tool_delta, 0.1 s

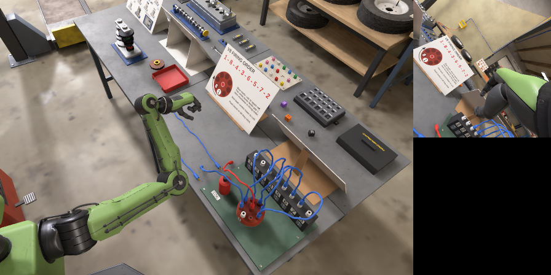R -44 894 762, 51 86 -2, 65 -37 66, 16, tips 15 25 125, 15 69 126, 6 43 74, -10 40 66. Base. Camera 2113, 0 81 58, 100 0 0

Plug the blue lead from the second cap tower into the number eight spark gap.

R523484564519501515501t500501500i500499500m500500500r500500500 B500500500
